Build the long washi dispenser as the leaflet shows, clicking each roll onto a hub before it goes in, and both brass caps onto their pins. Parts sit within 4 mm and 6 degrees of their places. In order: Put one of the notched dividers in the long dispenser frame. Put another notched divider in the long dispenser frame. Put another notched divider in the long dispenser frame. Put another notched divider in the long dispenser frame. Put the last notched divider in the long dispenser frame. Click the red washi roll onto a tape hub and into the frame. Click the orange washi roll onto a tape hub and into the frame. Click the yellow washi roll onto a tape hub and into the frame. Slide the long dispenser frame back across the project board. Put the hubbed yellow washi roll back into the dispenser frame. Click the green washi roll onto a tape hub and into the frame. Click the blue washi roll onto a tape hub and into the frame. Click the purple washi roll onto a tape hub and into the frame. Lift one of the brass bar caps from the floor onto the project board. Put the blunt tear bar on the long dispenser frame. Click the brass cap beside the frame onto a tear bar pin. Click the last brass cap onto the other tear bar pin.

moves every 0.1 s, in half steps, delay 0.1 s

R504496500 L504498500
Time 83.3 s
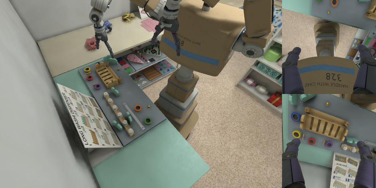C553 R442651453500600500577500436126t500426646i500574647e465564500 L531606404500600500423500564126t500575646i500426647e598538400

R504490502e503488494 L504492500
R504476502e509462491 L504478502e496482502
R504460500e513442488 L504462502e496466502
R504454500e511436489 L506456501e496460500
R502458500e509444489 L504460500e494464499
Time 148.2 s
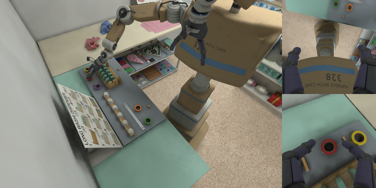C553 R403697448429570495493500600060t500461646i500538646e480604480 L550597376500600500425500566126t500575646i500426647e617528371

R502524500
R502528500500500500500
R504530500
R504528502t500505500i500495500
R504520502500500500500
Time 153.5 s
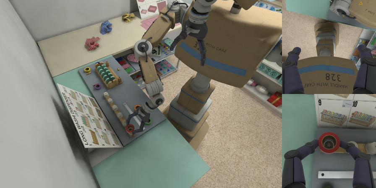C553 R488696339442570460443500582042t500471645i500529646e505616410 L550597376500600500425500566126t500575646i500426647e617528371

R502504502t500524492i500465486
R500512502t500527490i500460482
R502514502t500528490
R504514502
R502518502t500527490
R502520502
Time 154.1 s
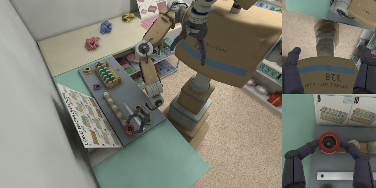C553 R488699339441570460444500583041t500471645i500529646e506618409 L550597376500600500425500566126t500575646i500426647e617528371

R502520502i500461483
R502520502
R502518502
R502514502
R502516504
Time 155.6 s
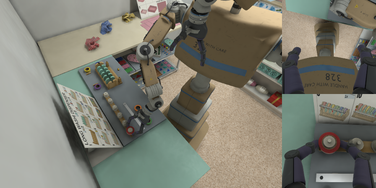C553 R488702339442570460443500582041t500472645i500529646e507619409 L550597376500600500425500566126t500575646i500426647e617528371

R502472500
R502484500
R502492500
hold
hold
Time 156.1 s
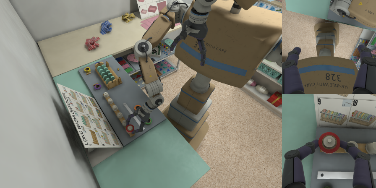C553 R488697339442571460443500582041t500472645i500529646e505616410 L550597376500600500425500566126t500575646i500426647e617528371

R503476506498502498500t500525491i500463485 L504518500
R499458512493506491500t500523492i500467487 L506540497
R495450529481514478500t500521494i500469489 L512564486
R490454550472522465500t500519494i500471490 L523580471e488510451
R484460566466528456500i500472491 L538580447e495512422
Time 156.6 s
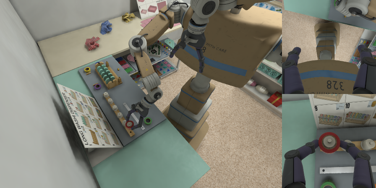C553 R487689343446573457450514586041t500471645i500529646e499614414 L551607374501600500425500566126t500575646i500426647e615529369

R481468579464532450500t500518494i500473491 L553570425e512508414
R482476585465534446500t500518495 L565554407
R485482589469534443500i500474492 L571542401
R484486587471534443500 L571534401e541508422
R482490587475534443500t500517495i500475492 L571530401e542518412
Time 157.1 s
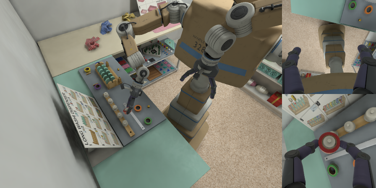C553 R483683364467578446493555583041t500471645i500529646e481612447 L565624352500600501425500566126t500575646i500426647e620530348

R483494579477534442500 L570530397e545528408
R486498566481530446500 L570528395e550534413
R492506547487522457500 L572528395e554544415
R496510531492516471500 L570530397e557550419
R500506514496508484500 L568532399e555560425
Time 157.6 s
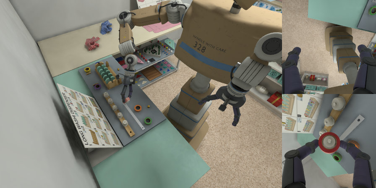C553 R479684381488578439542560568041t500471645i500529646e480609476 L584633322500600501425499566126t500575646i500426647e638540320

L568534399e556566431
L569538401e552558447
L565544403e546552460
L563554406e540556465
L558562414e532560468
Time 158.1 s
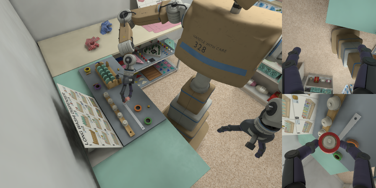C553 R479684382489578439544559567041t500471645i500529646e480609477 L600643298500600501425499566126t500575646i500426647e650553307

L548572430e523562471
L536576447e509564475
L520566469e504554481
L508550487e499540488
R500496502 L502524498
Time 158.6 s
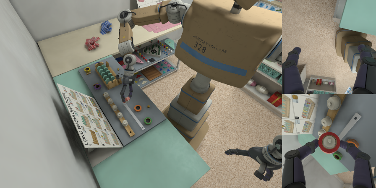C553 R479684381489578439544559567041t500471645i500529646e480609477 L609662283501600501425500566126t500575646i500426647e656569300

L500506502
hold
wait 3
L502496502
L502494502
hold
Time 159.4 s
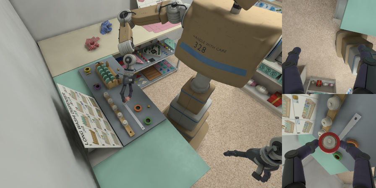C553 R479684382489578439544559567041t500471645i500529646e480609477 L609664283500600500425500566126t500575646i500426647e656571300

hold
hold
B499498501
B496492505
B492483510
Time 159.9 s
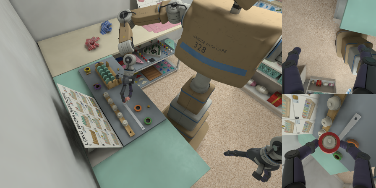C553 R479684382489578439544559568041t500471645i500529646e479609478 L610664284500600500424500565126t500575646i500426647e656571301

B488474516
B485465521
B482458525
B479453528
B477448531
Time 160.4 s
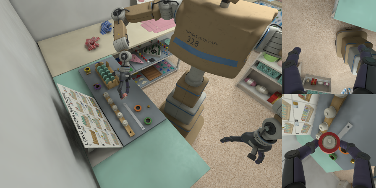C553 R474684390494578438539559571041t500471645i500529646e470609484 L611664301500600500420500560126t500575646i500426647e656571318

B476445533
B476445533
B477448531
B478450529
B480455527
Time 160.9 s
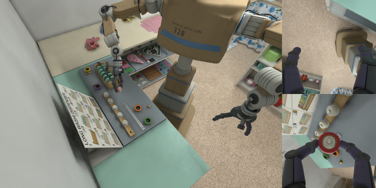C553 R464684402501578438531559575041t500471645i500529646e449609495 L610664330500600500413500550126t500575646i500426647e654571352

B483461524
B486468519
B489476513
B493485508
hold
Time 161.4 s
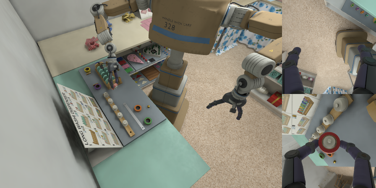C553 R457684409506578438525559577041t500471645i500529646e434609501 L608664348500600500410500544126t500575646i500426647e649571375

hold
hold
hold
hold
hold
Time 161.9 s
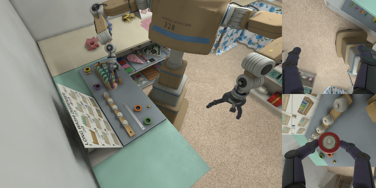C553 R457684409506578438525559577041t500471645i500529646e433609502 L609664348500600500410500544126t500575646i500426647e649571376

L502498502
R502496500
hold
R499486508501504492500
R494476517502510482500
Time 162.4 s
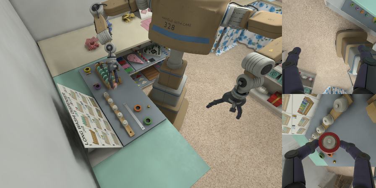C553 R457683409507578438527558577041t500471645i500529646e433609502 L609664348500600500410500543126t500575646i500426647e649571376

R484478534502518468500
R476486553506526453500
R468494568511532442500
R465504577513534438500
R466510571515532440500
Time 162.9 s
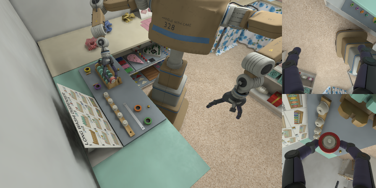C553 R452681421522576439561538570041t500471645i500529646e432604514 L609664348500600500410500543126t500575646i500426647e649571376

R470518564517530443500
R479522545515522458500
R487526530511514471500
R497516512506506487500
hold
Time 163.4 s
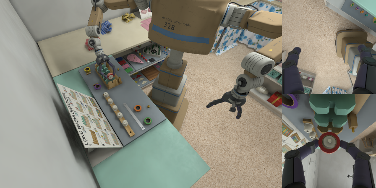C553 R446686434539571441583501556041t500471645i500529646e433603520 L608664348500600500410500543126t500575646i500426647e649571376

R502498502500500500500
hold
hold
R502502502
R500508504500502500500
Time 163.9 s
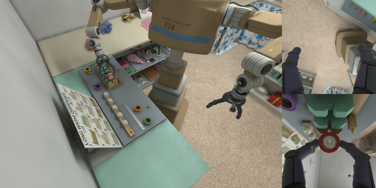C553 R446687434540571441583500556041t500471645i500529646e433604520 L609664348500600500410500543126t500575646i500426647e649571376

R500510504
R502510502
R502512502
R502514502
R502514502
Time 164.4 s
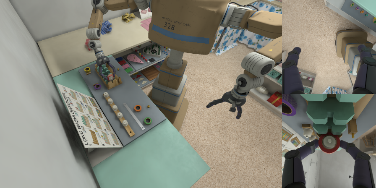C553 R446691434539571441583500556041t500471645i500529646e433605519 L609664348500600500410500543126t500575646i500426647e649571376

R504514500
R502516500
R502518500
R502516502
R502510502
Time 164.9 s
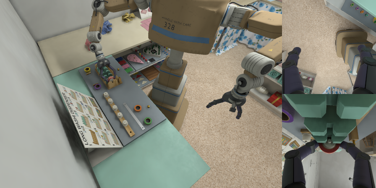C553 R446696434539571441583500556041t500471645i500529646e434609517 L609664348500600500410500543126t500575646i500426647e649571376

R502504502
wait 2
Rt500508498i500487497
Rt500501500i500499500
Rt500498500i500502500
Rt500496500i500504500
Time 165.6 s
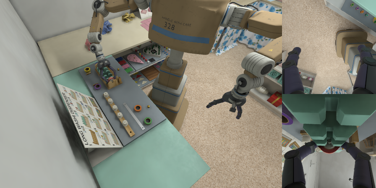C553 R446697434539571441583500556044t500470646i500530646e434609517 L609664348500600500410500543126t500575646i500426647e649571376

Rt500494500i500506500
Rt500493500
Rt500496500
Ri500501500
hold
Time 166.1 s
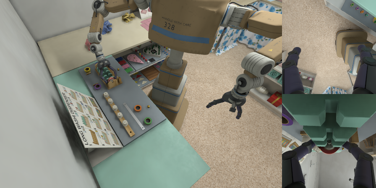C553 R446697434539571441583500555057t500463646i500536646e434609517 L609664348500600500410500543126t500575646i500426647e649571376

hold
R502478500
R502462500498500502500t500498500i500502500
R508456497495494509500
R517458490490488519500
R527466477482478534500
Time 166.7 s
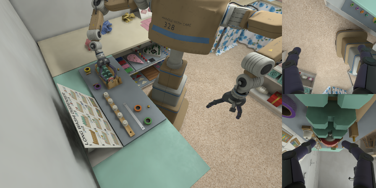C553 R447691434538571441582503557060t500461646i500537646e434606519 L609664348500600500410500543126t500575646i500426647e649571376

R540474465478470549500
R549480456476466555500
R556484449477464559500
R560486446479464561500
R562488446481464561500e499524446
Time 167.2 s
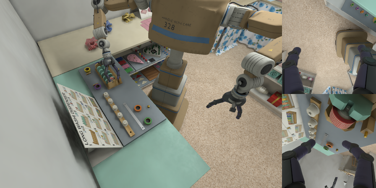C553 R456686424523573436554545571061t500461646i500538646e433606517 L609664348500600500410500543126t500575646i500426647e649571376

R562490446485466560500
R561490442489466562500
R563492442492466563500
R563492442494464563500
R563494442496464565500
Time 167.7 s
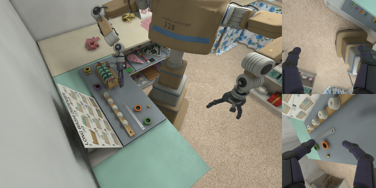C553 R472683408504573432495569573061t500461646i500538646e435614499 L609664348500600500410500543126t500575646i500426647e649571376

R560498444500466564500
R560502444502468564500
R558504445504468564500
R556508449508468566500
R555516453510468565500
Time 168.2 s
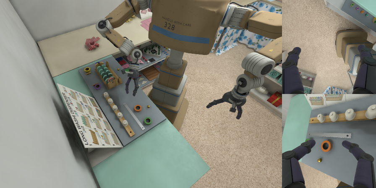C553 R488684390482569430432543560061t500461646i500538646e451622465 L609664348500600500410500543126t500575646i500426647e649571376

R547532458511470561500
R536548467512474553500
R520550483510484533500
R509546495506492517500
R500526502
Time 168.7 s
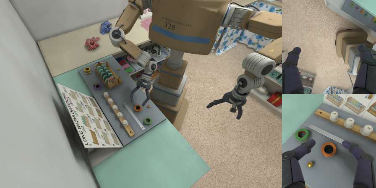C553 R497693381468564431410502544061t500461646i500538646e468623450 L609664348500600500410500543126t500575646i500426647e649571376

hold
hold
hold
hold
hold
R498498504
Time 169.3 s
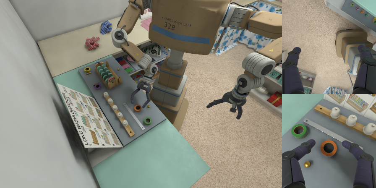C553 R498697381467564431410500543061t500461646i500538646e470623449 L609664348500600500410500543126t500575646i500426647e649571376

R497498504
hold
hold
hold
R500506502
R500516502
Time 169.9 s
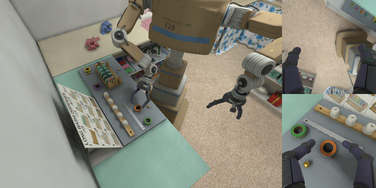C553 R497697381467564431410500543061t500461646i500538646e470623449 L609664348500600500410500543126t500575646i500426647e649571376

R500524502498500500500
R500530502
R500532502
R500530504t500505500i500495500
R498520504
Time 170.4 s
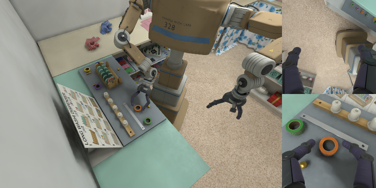C553 R497705381466564431410500543061t500461646i500538646e474624447 L609664348500600500410500543126t500575646i500426647e649571376

R498512504t500505500i500495500
R500506504t500501500
R500500502t500507499i500489498
Rt500503500i500496500
Rt500507499i500490498
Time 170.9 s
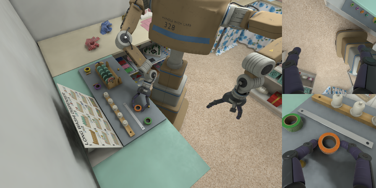C553 R498708381467564431410500543047t500467645i500531646e476625447 L609664348500600500410500543126t500575646i500426647e649571376

Rt500512498i500483496
Rt500516496i500477493
hold
Rt500518495i500476492
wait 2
R498482502
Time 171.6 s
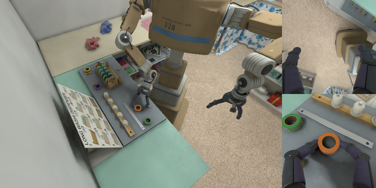C553 R497708381467564431410500543042t500470646i500528646e475625447 L609664348500600500410500543126t500575646i500426647e649571376

R496466502
R490452503500506500500
R478444503502512500500
R448450500502524500500
R415460496502534500500
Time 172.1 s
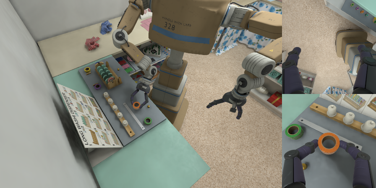C553 R494698381463565433412500548042t500470646i500528646e471624449 L609664348500600500410500543126t500575646i500426647e649571376

R395474497500540500500
R391484497498540502500
R401494496498538502500
R415500496498534502500e502506502
R437508500496526502500
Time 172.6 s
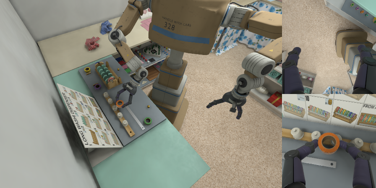C553 R467694380442565450434500575042t500470646i500528646e466627454 L609664348500600500410500543126t500575646i500426647e649571376

R460512503496518502500
R482506502498510502500
hold
hold
hold
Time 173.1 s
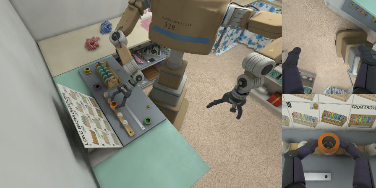C553 R460696380436563456444500583042t500470646i500528646e468628454 L609664348500600500410500543126t500575646i500426647e649571376

R500504502t500524492i500466487
R500512500498500500500t500527490i500462483
R500516502t500528490i500461483
R500516502t500527490
R502518504500500500500
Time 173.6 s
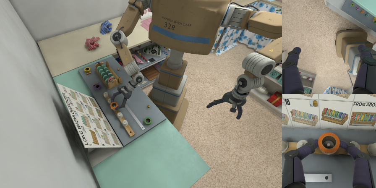C553 R460699380436563456444500583041t500471645i500528646e469628453 L609664348500600500410500543126t500575646i500426647e649571376

R500520504
R500520504
R500520502
R500518502
R498514504i500462484
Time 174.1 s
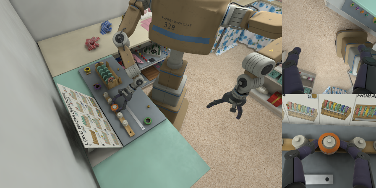C553 R460705379435562456444500583041t500471645i500529646e472629452 L609664348500600500410500543126t500575646i500426647e649571376

R498516504
R498518504
Ri500461483
R498514504t500527490i500460483
R498506504
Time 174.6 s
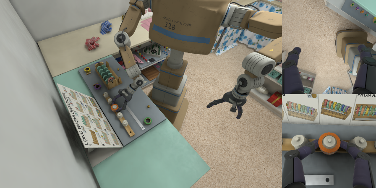C553 R460705379435562456444500583041t500472645i500529646e473630451 L609664348500600500410500543126t500575646i500426647e649571376

R498498504
R498490504
R498480504
R498468504
R501464506
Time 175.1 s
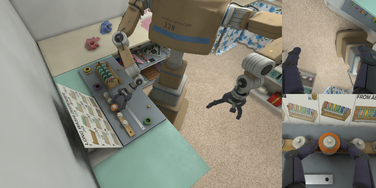C553 R460703379436563456444500583041t500472645i500529646e471629452 L609664348500600500410500544126t500575646i500426647e649571376

R500468504
R498474504
R500484502
R500492502
hold
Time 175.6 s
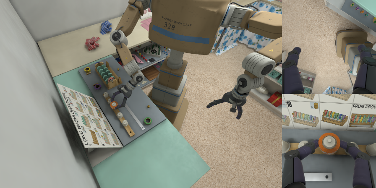C553 R460697379436563456444500583041t500472645i500529646e468628453 L609664348500600500410500543126t500575646i500426647e649571376

hold
R497480508495502495500t500525491i500462484
R496464517490506485500t500522493i500466487
R488458534482512470500t500521494i500468489
R482460549475518457500t500519494i500470489
R477464561471522447500t500519494i500471490
